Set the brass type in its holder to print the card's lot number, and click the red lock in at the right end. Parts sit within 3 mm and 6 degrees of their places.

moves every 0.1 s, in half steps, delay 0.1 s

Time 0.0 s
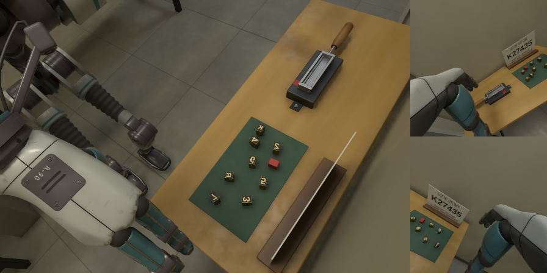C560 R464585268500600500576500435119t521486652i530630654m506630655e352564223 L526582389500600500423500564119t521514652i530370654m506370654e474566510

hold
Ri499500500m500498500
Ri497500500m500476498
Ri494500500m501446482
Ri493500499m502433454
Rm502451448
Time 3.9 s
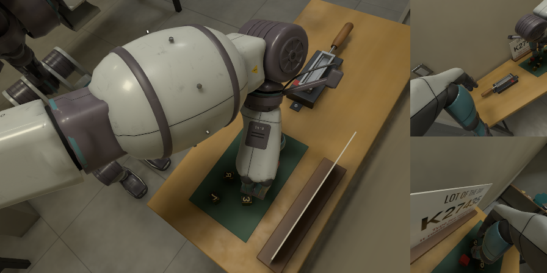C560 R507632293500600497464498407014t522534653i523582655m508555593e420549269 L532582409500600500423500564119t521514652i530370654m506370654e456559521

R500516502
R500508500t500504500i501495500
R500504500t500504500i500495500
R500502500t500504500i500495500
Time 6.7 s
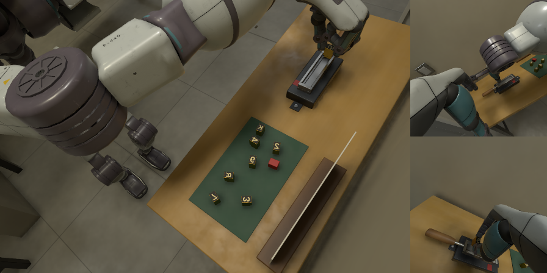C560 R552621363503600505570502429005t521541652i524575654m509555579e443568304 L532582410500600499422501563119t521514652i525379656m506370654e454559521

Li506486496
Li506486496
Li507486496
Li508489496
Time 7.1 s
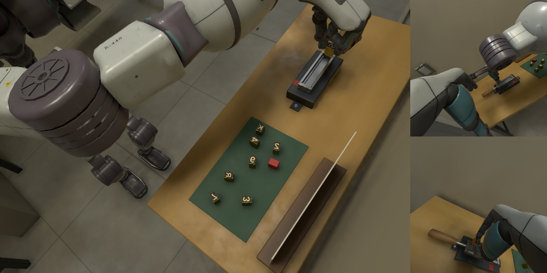C560 R553621364503600508571504429005t521541652i524575654m509555579e443569303 L532582410501600498422502563119t521514652i526371654m506370654e454559522

Li508490496
Li509489496
R493500516476498495500
R485502513471496492500
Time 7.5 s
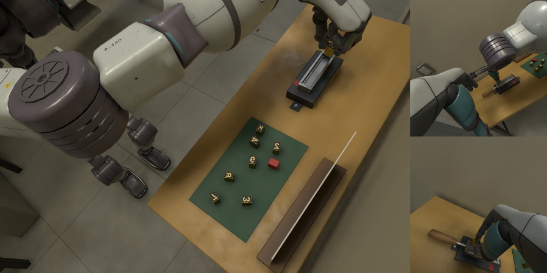C560 R553621363502600509571505429005t521541652i524575654m509555579e443569303 L532582410501600498422502563119t521514652i530369653m506370654e454559522

R477504509469492490500
R479514511 Li505491496
R489526515 Li503490496
R497530512
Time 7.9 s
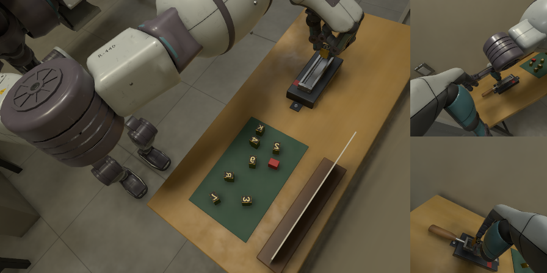C560 R549622364505600506573501432005t521541652i524575654m509555579e442569300 L532582409500600498423501563119t521514652i534365651m506370654e454559522

R502522504 Li499501500
R504512500 Li495507503
R504508498492500498500e502510508 Li495508503
R504508500e504522506
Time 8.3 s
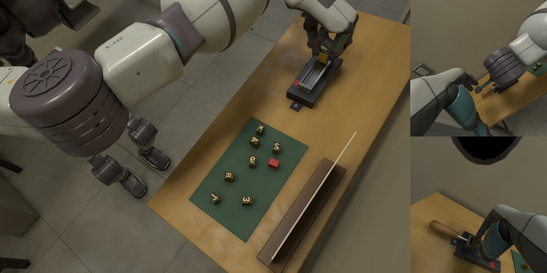C560 R550626364506600496573493432005t521541652i524576654m509555579e443569303 L532582409500600500423500564119t521514652i532365652m506370654e456560521

R504512502e504526504
R504514502
R502514502
hold
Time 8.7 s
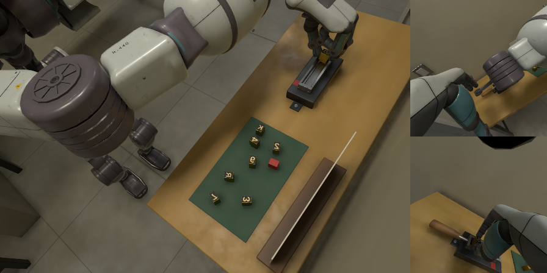C560 R551627365507600494573491432004t520542652i524577655m509555579e444573305 L532582409500600500423500564119t521514652i530370653m506370654e456560521

hold
R500510500
hold
Rt503510498i502486496
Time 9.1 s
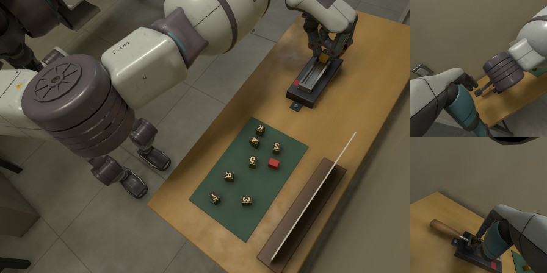C560 R551627365507600494573491432004t520542652i524577655m509555579e444573305 L532582409500600500423500564119t521514652i530370653m506370654e456560521

hold
hold
R500494500
R500478500
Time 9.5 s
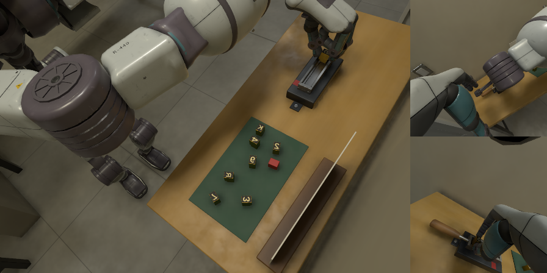C560 R551627365507600494573491432004t521542652i524577655m509555579e444573305 L532582409500600500423500564119t521514652i530370653m506370654e456560521

R500468498
R500466496t502513496
R496476492502500500500
R493490490
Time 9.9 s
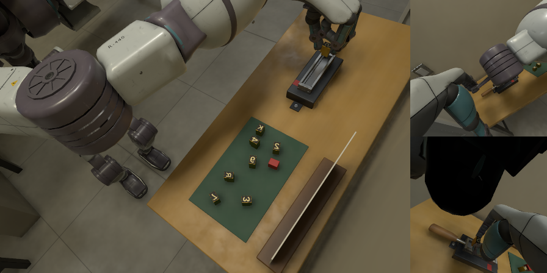C560 R551621365507600495573491432005t521540653i524575654m509555578e444571305 L532582409500600500423500564119t521514652i530370653m506370654e456560521

R494498492
hold
hold
hold
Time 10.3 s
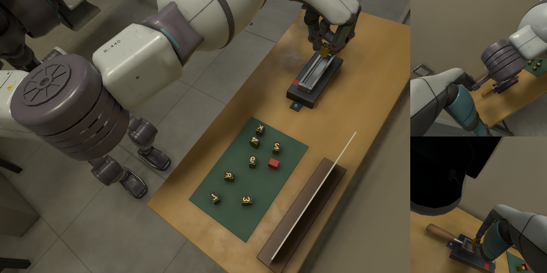C560 R550621363507600495573492432005t521540653i524575654m509555578e443570303 L532582409500600500423500564119t521514652i530370653m506370654e456560521

hold
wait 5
R500502502
R503510510496500494500
R505518516489500489500e505494518
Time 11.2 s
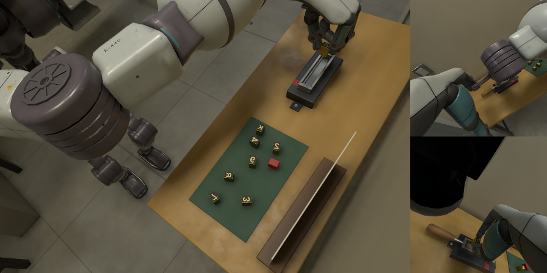C560 R549621364507600495573492432005t521540653i524575654m509555578e443570303 L532582409500600500423500564119t521514652i530370653m506370654e456560521

R505520514491500491500
R504516506
R504514498
R504510498
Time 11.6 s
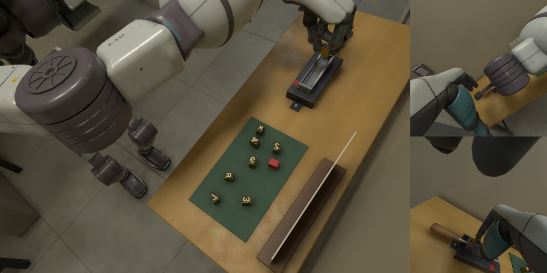C560 R551624366512599490573484433005t521540653i524575654m509555578e444571305 L532582409500600500423500564119t521514652i530370653m506370654e456560521

R504508500
R504508504
R502508506
R500506504
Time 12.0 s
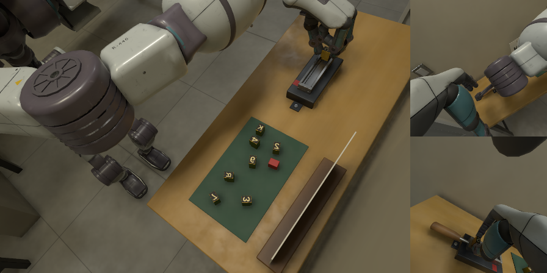C560 R552626366512599491573485433005t521540653i524575654m509555578e444572306 L532582409500600500423500564119t521514652i530370653m506370654e456560521

hold
hold
R500504504
Rt501512497
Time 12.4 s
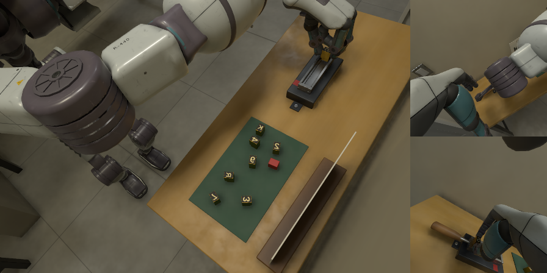C560 R552627366512599490572485433005t521541653i524576655m509555578e444572306 L532582409500600500423500564119t521514652i530370653m506370654e456560521

hold
hold
hold
hold
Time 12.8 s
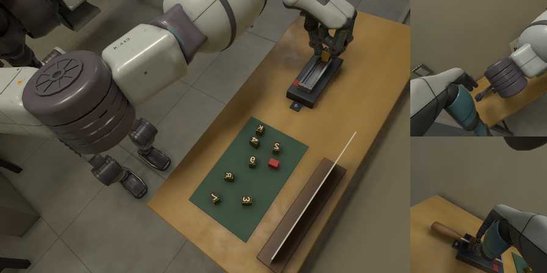C560 R552627366512599490572484433005t521541653i524576655m509555578e444572306 L532582409500600500423500564119t521514652i530370653m506370654e456560521

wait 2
Rt501505499i501494499
R498502502t500499500i500500501
Ri500501500
Rt500499500
R500502500t500499500i500500499
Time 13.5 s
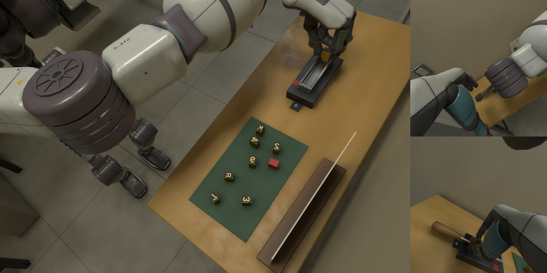C560 R552627366512599491573485433007t520540653i523578656m509555578e444572306 L532582409500600500423500564119t521514652i530370653m506370654e456560521

R500498498t500498500i500501499
R496484494500502500500t500496500i499503499
R489470485500506500500
R473470460500514502500i500502500m500500501e486480469
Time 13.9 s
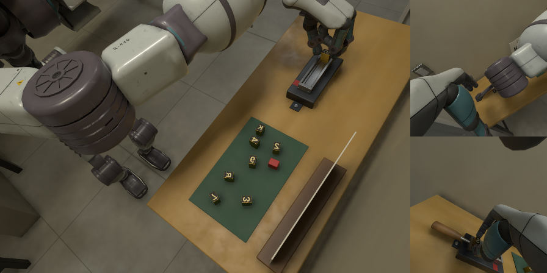C560 R551627366512599491573485433008t520538653i523579654m509555578e444572306 L532582409500600500423500564119t521514652i530370653m506370654e456560521

R455480429502524502500t501498500m500499507e481484447
R438490404504534504500e474490430
R427498388504538506500m500500507e467498418
R423500383504540506500m500498505e463498416
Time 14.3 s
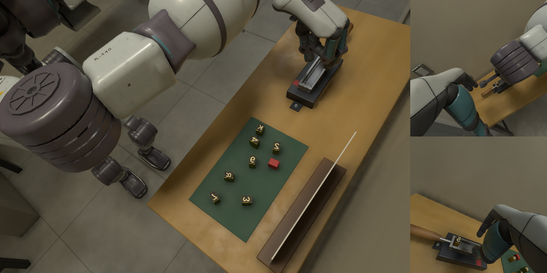C560 R542622353510599490561486422013t521535653i523581654m509554584e440569296 L532582409500600500423500564119t521514652i530370653m506370654e456560521

R420502381502540506500m500498505e459500416
R421500383502542504500m500499504e453476423
R423502383504542504500e445452427 Le500500500
R423506383504542506500m500501502e438424436
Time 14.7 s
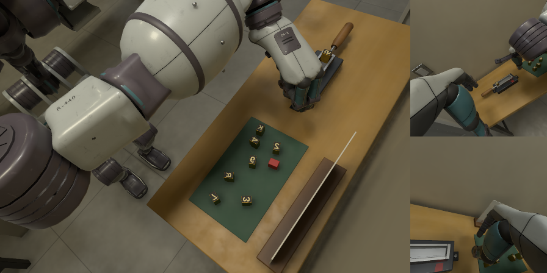C560 R526622329506599492537490408012t521535653i523581654m509552590e431568277 L532582409500600500423500564119t521514652i530370653m506370654e456560521

R420516381504540506500m500501502e435412446
R423516385504540504500m500501502e434436444
R425518390506538504500e439450450
R436520404504534504500e447470455
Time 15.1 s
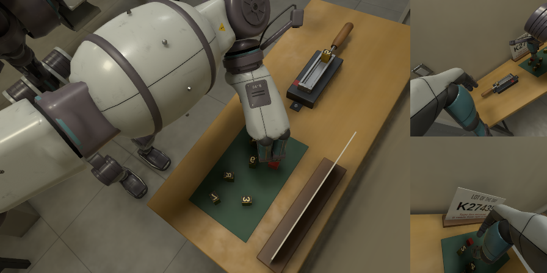C560 R510624305503600494509494401013t521535653i523581654m509554592e418553264 L532582409500600500423500564119t521514652i530370653m506370654e456560521

R449516423502528502500e458486463
R465516448502518502500
R480508469502512502500
R491504485
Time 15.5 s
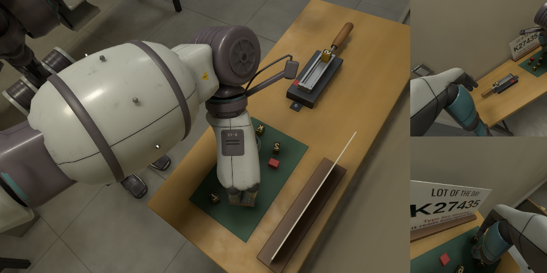C560 R499628289502600497490497401013t521535653i523581654m509554593e408550256 L532582409500600500423500564119t521514652i530370653m506370654e456560521

hold
R500500500
hold
hold
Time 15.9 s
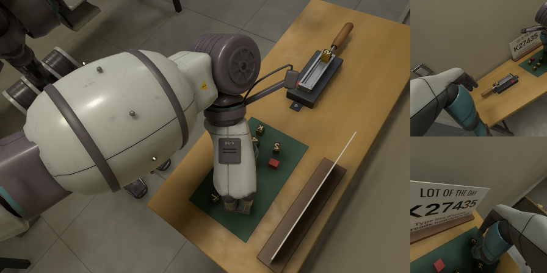C560 R497628287501600497487497401013t521535653i523581654m509554593e407550255 L532582409500600500423500564119t521514652i530370653m506370654e456560521

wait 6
R503508492t500501501
R505518484t500499500i499502500
R503528486t501504500i500498500m500500499
R500530494500498502500t500502500i499501501m500501500
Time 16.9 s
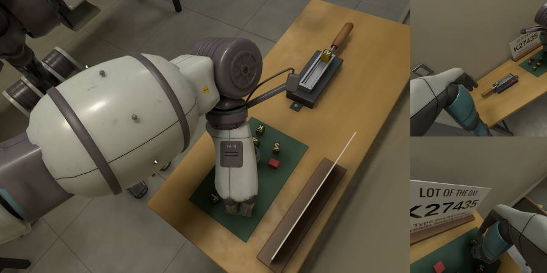C560 R498629286501600497487497401013t521535653i523582654m509554593e408551254 L532582409500600500423500564119t521514652i530370653m506370654e456560521

R500526500t500504500i500497500
R500516502t500504500i500496500
R500508502t500504500i501495500
R500504500t500504500i500496500
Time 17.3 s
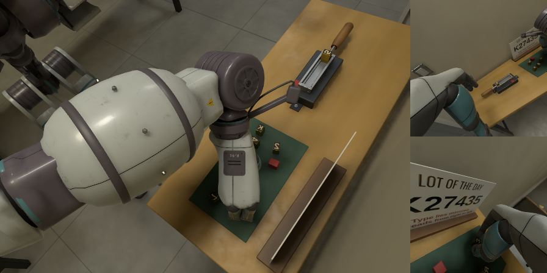C560 R498635285500600497488497401008t521539653i523580655m509555593e408554254 L532582409500600500423500564119t521514652i530370653m506370654e456560521

Rt500504500i501496500
Rt500504500i501495500
Rt500504500
Rt500502499i500498499
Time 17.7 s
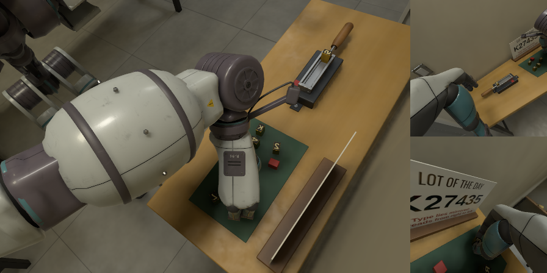C560 R498635285500600497488497401002t522543653i524576655m509555593e408555254 L532582409500600500423500564119t521514652i530370653m506370654e456560521

Rt501507498i501493498m500500497
Rt501512496i501488496m500499496
Rt501513496i502487496
Rt501514496i502487496m500500496
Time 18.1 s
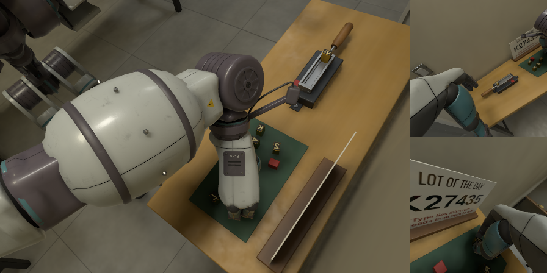C560 R498635285500600497488497401000t522544653i524574655m509555590e408555254 L532582409500600500423500564119t521514652i530370653m506370654e456560521

Rm500500496
Rm500500496
Rm500500496
hold
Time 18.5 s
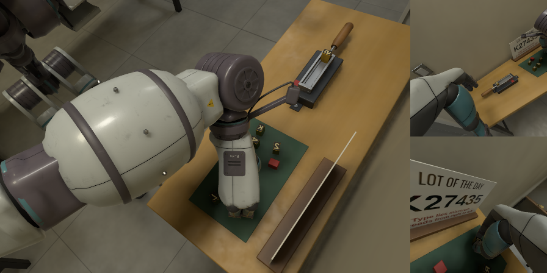C560 R498635285500600497488497401000t521545653i524574655m509554586e408555254 L532582409500600500423500564119t521514652i530370653m506370654e456560521

R500496500500494500500m500500496
R500490500500484500500e488484495
R498490500500464498500m500500497e473480484
R498494500500448498500e458484471
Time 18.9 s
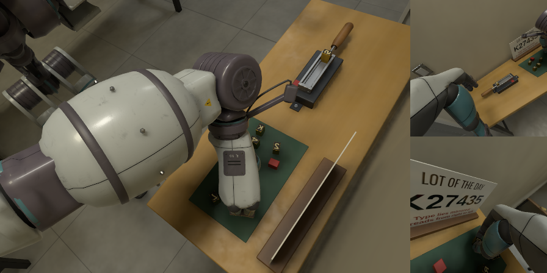C560 R498635285500600497493497400000t521545653i524574655m509554581e407554253 L532582409500600500423500564119t521514652i530370653m506370654e456560521

R496500498500436498500m500501498
R498500498500428498500e437490456
R498498498500426498500
R498498500500426498500
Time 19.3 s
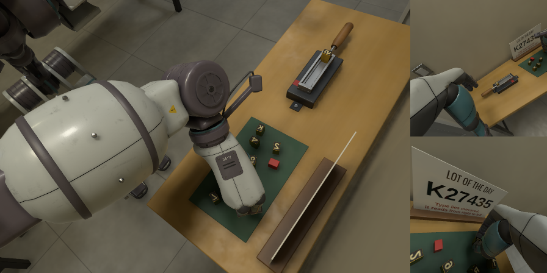C560 R498634285502600497536496407000t521545653i524574655m509555579e397551246 L532582409500600500423500564119t521514652i530370653m506370654e456560521

R498500500502428498500e429512452
R498500500502432498500
R500500498502444498500
R500506498502456498500e454516471
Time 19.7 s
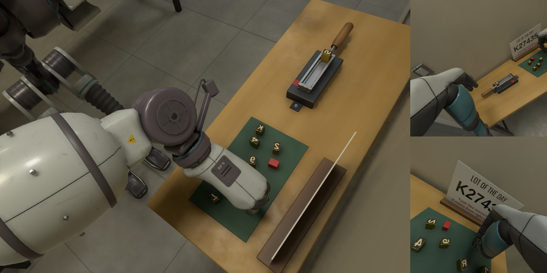C560 R498634285503600497573496432000t521545653i524574655m509555579e384552237 L532582409500600500423500564119t521514652i530370653m506370654e456560521

R500508500502470498500
R500508500502482498500t502511496i502488496
R500508500502492500500t501504499i501495499
Rt500499500i500501500
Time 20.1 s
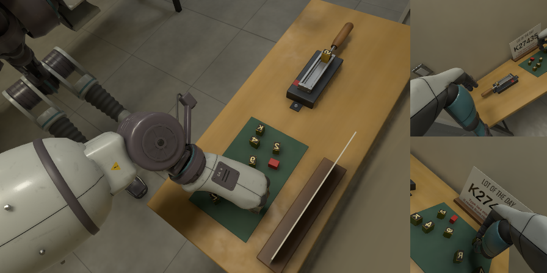C560 R498635284505600498590495457000t521545653i524574655m509555579e378555233 L532582409500600500423500564119t521514652i530370653m506370654e456560521

hold
Rt500499500i500501500
R500504500t500499500
Rt500498500i500502500
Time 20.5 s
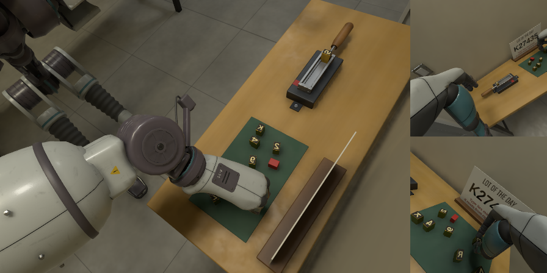C560 R498636284505600499590495458002t521543653i524576655m509555579e378555233 L532582409500600500423500564119t521514652i530370653m506370654e456560521

Rt500497500i499503500
Rt500498500
Rt500498500i499500500m500499505
Rt500498500i500499500
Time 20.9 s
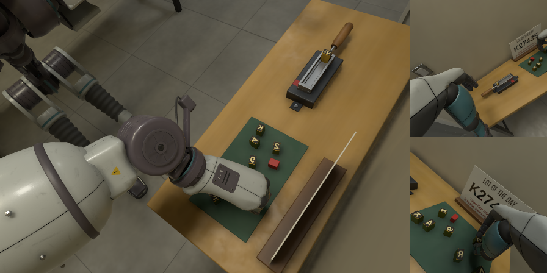C560 R498636284504600499590495458006t521541653i523578655m509555579e378556233 L532582409500600500423500564119t521514652i530370653m506370654e456560521

Rm500499510
hold
R500496500m500501505
R500486500m500500503
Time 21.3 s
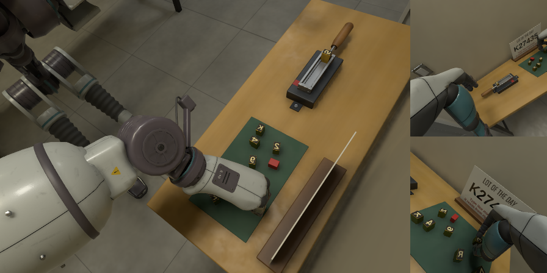C560 R498636284504600499590495457007t521539653i523578655m509554588e378556233 L532582409500600500423500564119t521514652i530370653m506370654e456560521

R500474500500506500500t501498500i500502500m499500503
R500464502500520500500t501495500i500504500e511474513
R500464504500538500500m500500502e528462526
R502476504500560502500t500497500e553466539
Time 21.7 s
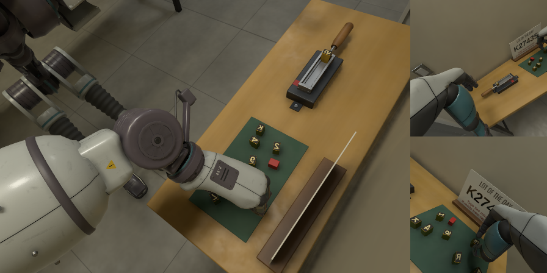C560 R498631284505600499588495452009t521537653i523579655m508554592e378553234 L532582409500600500423500564119t521514652i530370653m506370654e456560521

R502490504500574502500e571472550
R504498504498582502500e582478557
R502500504498584502500
R502500506498584504500
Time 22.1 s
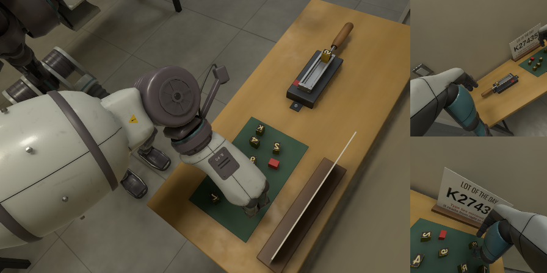C560 R498628285504600498555497416013t521534653i523581655m509554593e390547243 L532582409500600500423500564119t521514652i530370653m506370654e456560521

R502500504498582504500e578506557
R502500504498580502500
R500500504498576502500e561510550
R500502504498566504500e549496549
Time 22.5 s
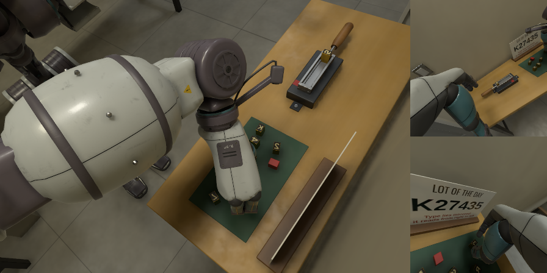C560 R498628286502600498499498400013t521534653i523581655m509554593e405549253 L532582409500600500423500564119t521514652i530370653m506370654e456560521

R502500502498552502500e537482546
R500500502498534502500
R500500502500520502500e515498517
hold
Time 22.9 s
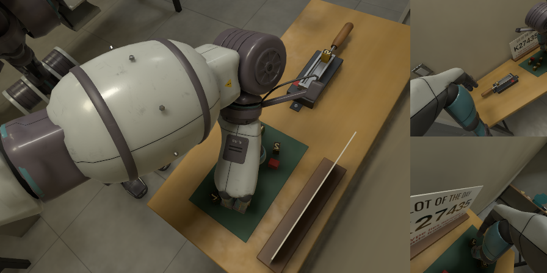C560 R498628287500600497462497408013t521534653i523581655m509554593e413547261 L532582409500600500423500564119t521514652i530370653m506370654e456560521

R500500498500504500500
hold
hold
hold
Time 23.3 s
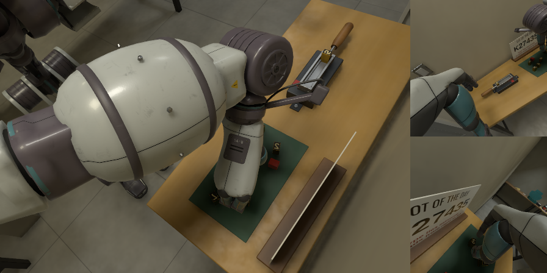C560 R498628287499600497458497409013t521534653i523581655m509554593e414547262 L532582409500600500423500564119t521514652i530370653m506370654e456560521

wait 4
R500508494498494500500
R499516490496490500500
R500524492
R502528496500498498500t500502500i500497500
